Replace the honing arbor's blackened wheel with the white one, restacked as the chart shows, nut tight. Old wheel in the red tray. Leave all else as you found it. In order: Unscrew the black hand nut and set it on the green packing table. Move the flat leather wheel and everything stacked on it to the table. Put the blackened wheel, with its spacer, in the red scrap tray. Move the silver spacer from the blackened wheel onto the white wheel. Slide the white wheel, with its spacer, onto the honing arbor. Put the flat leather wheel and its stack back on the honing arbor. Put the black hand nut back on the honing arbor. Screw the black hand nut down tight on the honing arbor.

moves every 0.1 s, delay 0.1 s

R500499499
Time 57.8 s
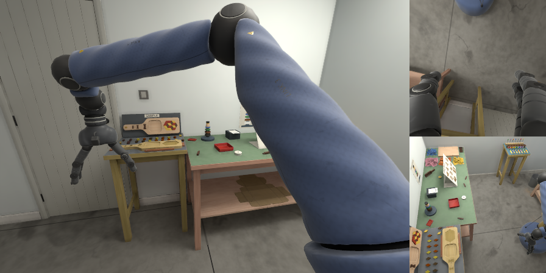C517 R406574381500600499407500463152t500408677i515590678m485590678e514471352 E477517

R500498499
R499494499e498497501
R499489498e498492501
R499483498e498486502
R500480498e498483502
R500475499e498479501
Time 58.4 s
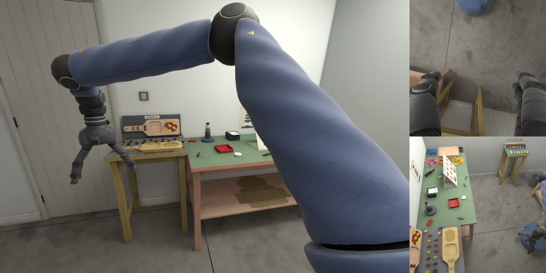C517 R406573381500600499407500463152t500408677i515590678m485590678e514471352 E477517

R500472499e498478499
R499472499e498479499
R499476498e498481500
R499479498e498482502
R500479499e498481502
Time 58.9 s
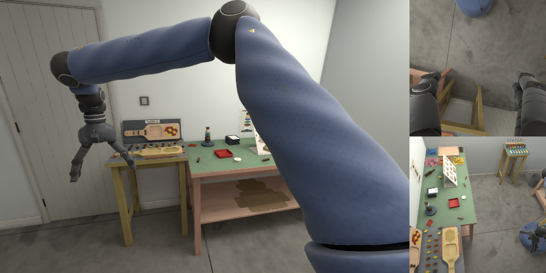C517 R406572381500600499407500463152t500408677i515590678m485590678e514470352 E477517

R500477499e498480501
R500478498e498481501
R499479498e498482502
R499478499e498481502
R499477499e498480501
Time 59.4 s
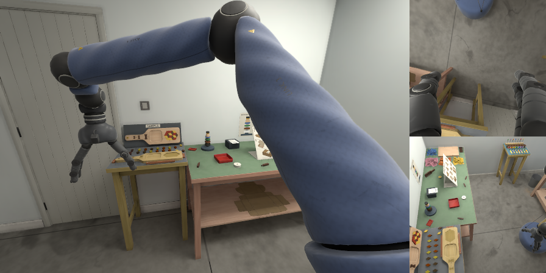C517 R406572381500600499407500463152t500408677i515590678m485590678e514471352 E477517

R500478498e498481501
R500479498e498482502
R499478498e498481502
R499476498e498480501
R499476498e498480501
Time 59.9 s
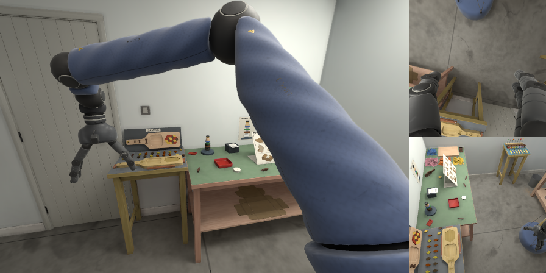C517 R406572381500600499407500463152t500408677i515590678m485590678e514470351 E477517

R500478499e498481502
R500478499e498481502
R500479499e498481502
R499477498e497480501
R499476498e497480501
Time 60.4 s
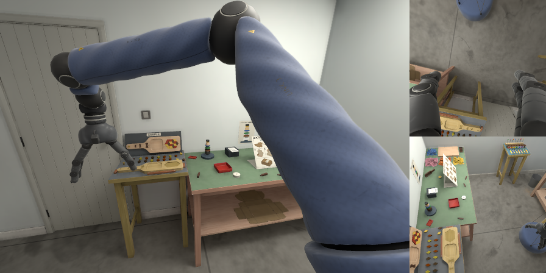C517 R406572381500600499407500463152t500408677i515590678m485590678e514472351 E477517

R499478498e498481502
R499483498e498483504
R500489498e498488504
R500494499
hold
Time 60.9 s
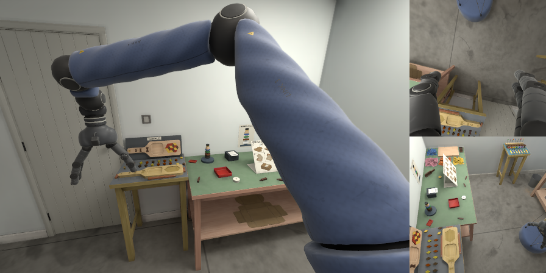C517 R406574381500600499407500463152t500408677i515590678m485590678e514471352 E477517

hold
hold
hold
hold
B501500500
B504499499
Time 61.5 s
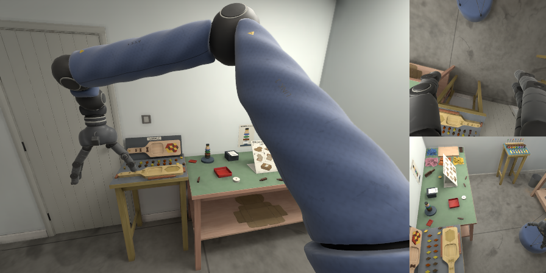C517 R406574381500600499407500463152t500408677i515590678m485590678e514471352 E477517

B507497498
B511495497
B515494497
B519493496
B523492495
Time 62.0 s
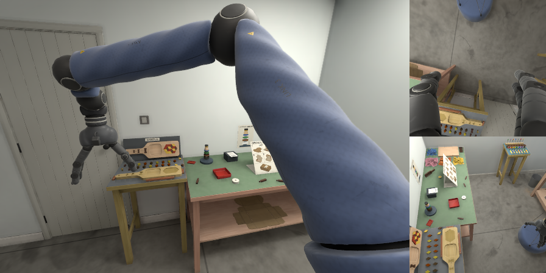C517 R406574382500600499407500463152t500408677i515590678m485590678e514471353 E477517

B526490494
B529489493
B532488493
B536487492
B539485491
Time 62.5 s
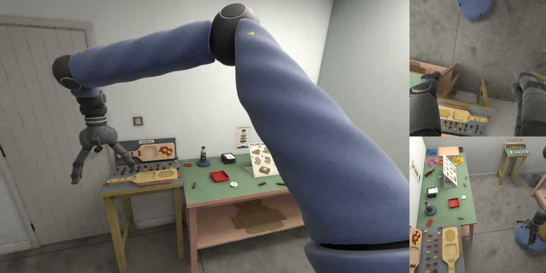C517 R406574382500600499407500463152t500408677i515590678m485590678e514471353 E477517

B542484491
B544484490
B546483489
B547482489
B549481489
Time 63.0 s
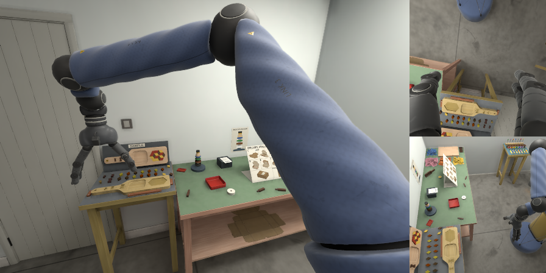C517 R406574381500600499407500463152t500408677i515590678m485590678e514471352 E477517

B551481489
B552480488
B553480488
B554479488
B554479488
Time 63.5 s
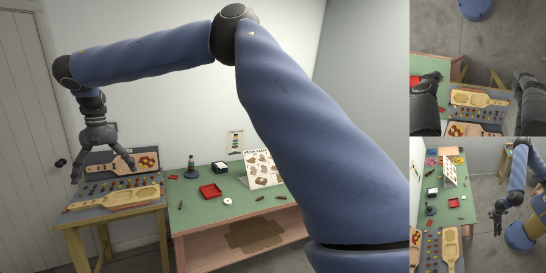C517 R406574381500600499407500463152t500408677i515590678m485590678e514471349 E477517

B554479488
B554480487
B554480487
B553480488
B552480489
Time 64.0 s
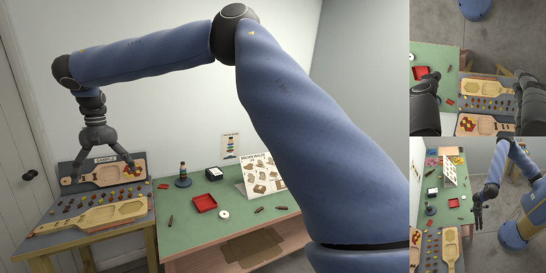C517 R406574381500600499407500463152t500408677i515590678m485590678e514471352 E477517

B551480489
B550481489
B548482489
R499499498 B545483489
B543484490
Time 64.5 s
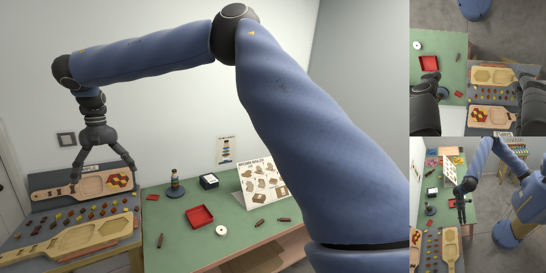C517 R406574381500600499407500463152t500408677i515590678m485590678e514471349 E477517

B540485491
B538486492
B535486492
B532488492
B529489493
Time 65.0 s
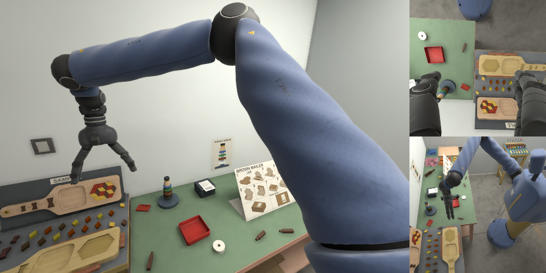C517 R406574381500600499407499463152t500408677i515590678m485590678e514471352 E477517

B525491494
B522492496
B518493496
B514494497
B511496497
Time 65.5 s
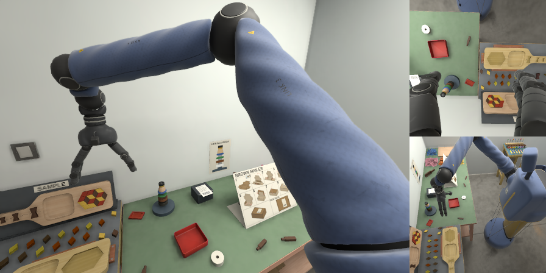C517 R406574381500600499407500463152t500408677i515590678m485590678e514471351 E477517

B507498498
hold
hold
hold
hold
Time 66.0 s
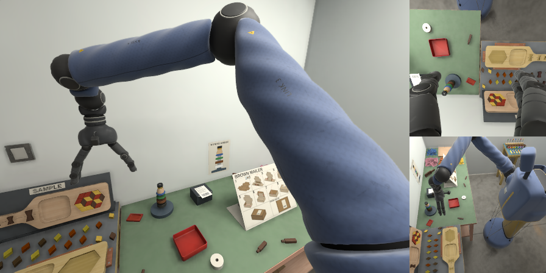C517 R406573381500600499407500463152t500408677i515590678m485590678e514471352 E477517

hold
E500501
E504516
E512543
E519571
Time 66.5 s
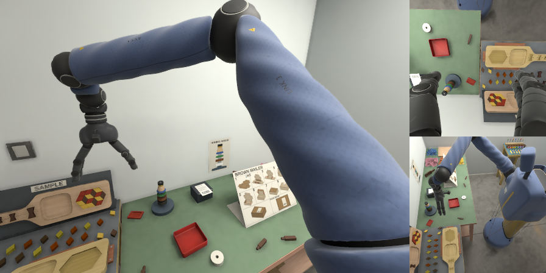C520 R409572382500600499407500464152t500408677i515590678m485590678e516470352 E478520

E523584
E520573
E512546
hold
hold
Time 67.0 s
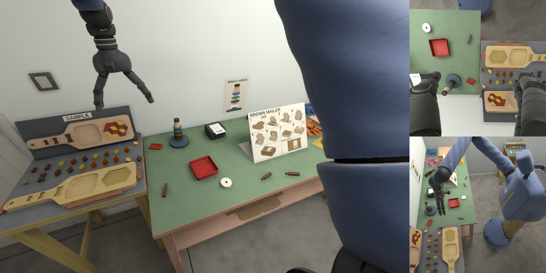C539 R422565391500600499404500472152t500408677i515590678m485590678e527463351 E483538

hold
hold
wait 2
R503506507500504500500t500506500i500494500m500494500
R507514516500507500500t500512500i500488500m500488500
R511520523500510500500t500511500i500489500m500489500
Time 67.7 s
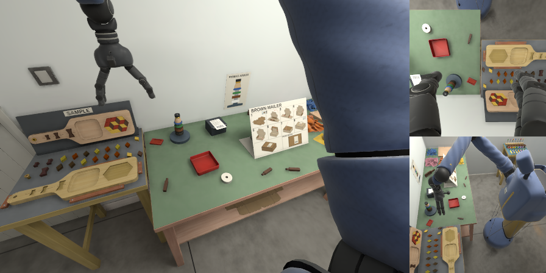C539 R424568395500600499403500477146t500415677i515583679m485583679e528465354 E483539

R512521526500512500500t500509499i500490499m500490499
R512522527501512500500t500507499i500489499m500489499
R512522526501512500500t500506500i500489500m500489500
R512522526501512500500t500506500i500488500m500488500e502518514
R512522526501512500500t500507500i500495500m500495500
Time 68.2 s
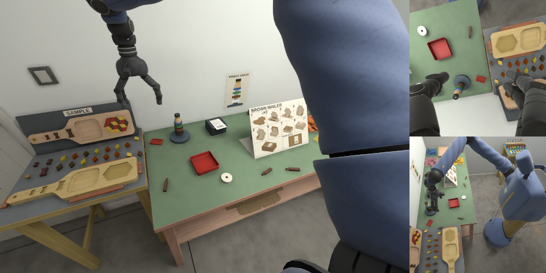C539 R431580409500600499400500499116t500427677i515566678m485566678e531474361 E483539

R512523526501512500500t500508500i500495500m500495500
R512523527501512500500i500499500m500499500
R512523527500512500500t500502501i500494500m500494500
R512522527500512500500t500500499i500499500m500499500
R512522527501512500500t500501500i500498500m500498500
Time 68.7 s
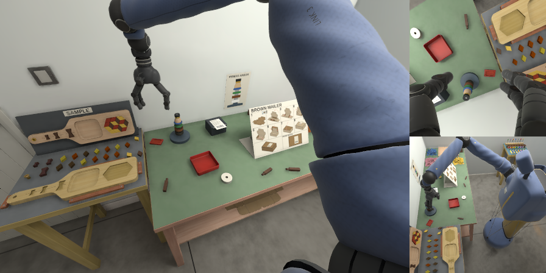C539 R438593424500600499402500521103t500434677i515560678m485560678e533485368 E483539

R512522527501512500500t500511500i500493500m500493500e497520511
R512522526501512499500t500503500i500501500m500501500
R512522526501512499500
R511523526501512500500
R512522526501511500500
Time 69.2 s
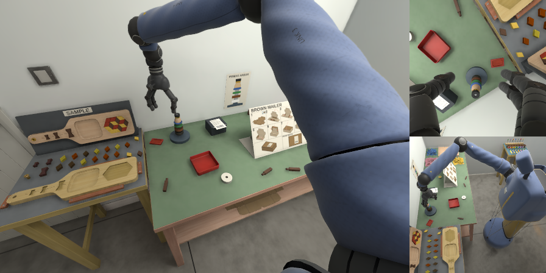C539 R445606440500600499410500544100t500438677i515560678m485560678e532495373 E483539

R511518522501509500500
R507512516501507500500
R503506508501504500500
hold
hold
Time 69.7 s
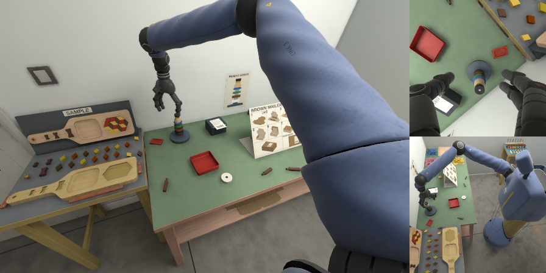C539 R448612446500600500414500551100t500438677i515560678m485560678e532501376 E483539

R500498498
hold
hold
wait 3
R499497497
R498497497
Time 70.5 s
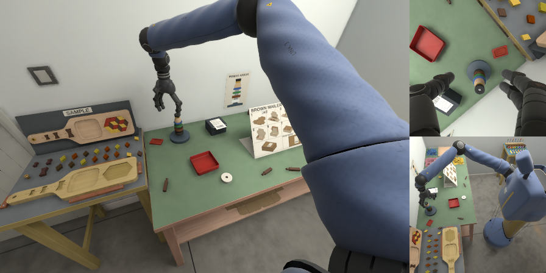C539 R448611446500600500414500551100t500438677i515560678m485560678e533500376 E483539

hold
hold
hold
R502500502500507500500t500506500i500493500m500493500
R503502507500513500500t500511500i500488500m500488500
